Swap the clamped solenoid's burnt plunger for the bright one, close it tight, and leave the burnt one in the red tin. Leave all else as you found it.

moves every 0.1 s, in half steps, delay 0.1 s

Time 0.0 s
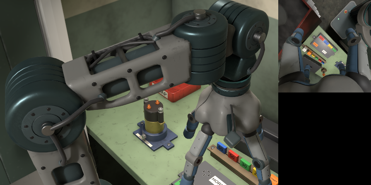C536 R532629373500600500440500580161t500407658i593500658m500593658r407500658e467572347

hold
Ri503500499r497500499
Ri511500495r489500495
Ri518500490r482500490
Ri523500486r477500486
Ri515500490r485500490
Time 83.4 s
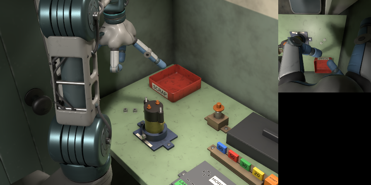C536 R479651488500600500513500599031t500475634i623500639m500525633r378500640e465574418

Rt500442519i474500516m500563519r525500516
Rt500455504i481500510r519500510
Rm500525498r511500505
Rt500491498
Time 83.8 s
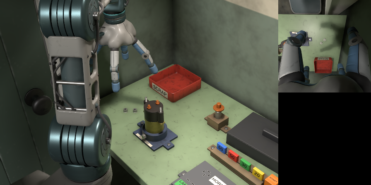C536 R479651488500600500513500599157t500412659i596500656m500587659r404500656e465574418

hold
R501500498t500505500i493500501m500495500r507500501
R506500490t500512500i487500500m500489500r512500500
R517500477i488500500m500489500r512500500
R530500462t500510499i489500499m500490499r510500499
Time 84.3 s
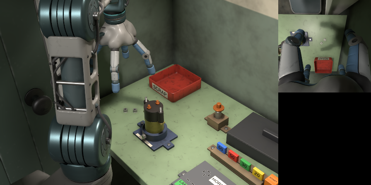C536 R479651488500600500513500599156t500413658i588500658m500588658r413500658e465574417

R541500446t500511500i489500500m500490500r511500500
R550498432t500511500i488500500m500489500r511500500
R556498422500502500500t500512500i488500500m500489500r512500500
R559500419t500511500i488500500m500489500r511500500
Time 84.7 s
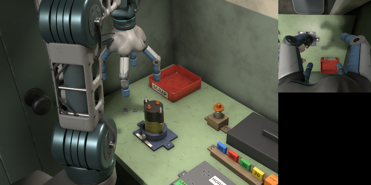C536 R487651477500600501513499599129t500427658i574500658m500575658r426500658e467573408

R557504423t500511500i488500500m500489500r511500500
R547520435497502500500t500512500i488500500m500489500r511500500
R534538453t500512500i488500500m500489500r512500500e516500475
R519552474t500512500i488500500m500489500r512500500
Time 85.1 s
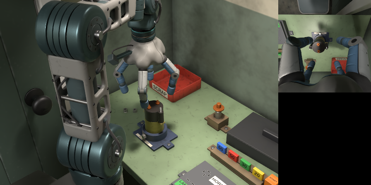C536 R498652461500600501514499599102t500441658i560500658m500562658r439500658e469572397

R508554491t500512500i488500500m500488500r512500500
R500544500t500505500i489500500m500488500r512500500
R499530502t500506500i495500500m500494500r505500500
R500514500i496500500m500494500r505500500
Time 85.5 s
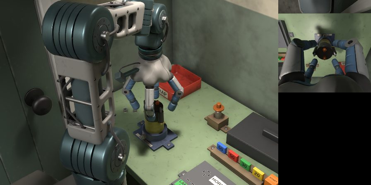C536 R501663458500600500515500599075t500455658i546500658m500548658r453500658e472572397

R500504500t500503499i496500499m500496499r504500499
Rt500506499i490500498m500490498r510500498
Rt500501500i499500500m500498500r502500500
Rt500499500
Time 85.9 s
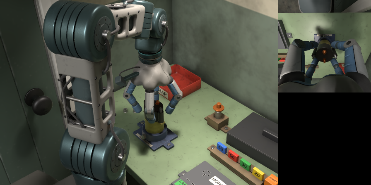C536 R501665458500600500515500599063t500459657i540500657m500542657r459500657e472572398

Rt500504501i497500501m500496501r503500501
Rt500505500i496500500m500495500
Ri495500500m500494500r505500500
Rt500506500i495500500m500494500r506500500
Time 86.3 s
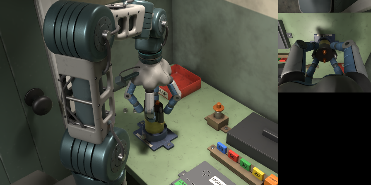C536 R501665458500600500515500599054t500464658i537500657m500537658r464500658e472572398

Ri495500500m500494500r506500500
Rt500501500i499500500m500498500r501500500
Rt500504498i494500498m500492497r507500497
Rt500508497i488500496m500486495r513500495
Rt500511496i484500494m500483493r517500493
Rr516500494
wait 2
R500484500
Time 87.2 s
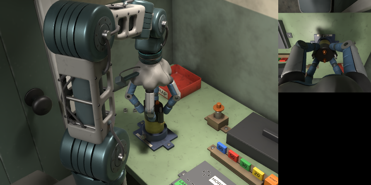C536 R501665458500600500515500599048t500467657i533500657m500533658r467500657e472572398

R500468500
R500454500
R500446500
R502438501
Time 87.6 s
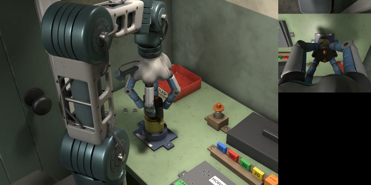C536 R501659458500600500515500599048t500467657i533500657m500533658r467500657e471572396

R505438507
R531458532
R560484559
R577504576
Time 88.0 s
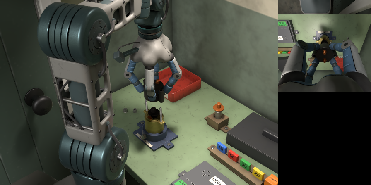C536 R503647460500600500515500599048t500467657i533500657m500533658r467500657e471572397

R579514577
R573530572
R563550564
R543572545
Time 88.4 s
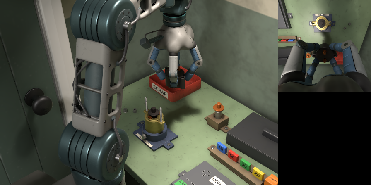C536 R519650476499600499515501599048t500467657i533500657m500533658r467500657e482577415

R523588522
R508594506
R502594501
R500584500
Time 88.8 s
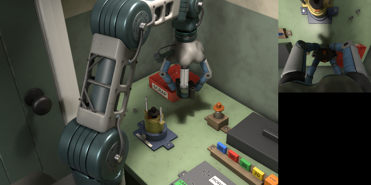C536 R525667482499600499515501599048t500467657i533500657m500533658r467500657e488582424

R500570500
R500548500
R498530499
R498512499
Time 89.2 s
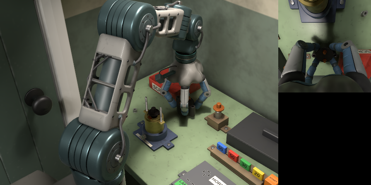C536 R525682482499600500515500599048t500467657i533500657m500533658r467500657e491585427

R498504499
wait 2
Rt500505498i492500497m500492497r508500497
Rt500499500i500500501m500499500r500500499
Rt500498500i502500500m500502500r498500500
Rt500496500i504500500m500504500r496500500
Rt500493500i507500499m500508499r493500500
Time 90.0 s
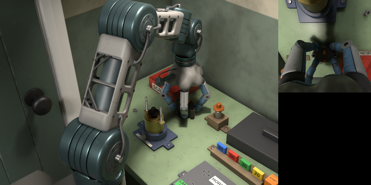C536 R525683482500600500515500599051t500465657i535500658m500535658r465500657e491586428

Ri507500500m500507500
Ri504500500m500504500r496500500
Rt500499500
R502492501
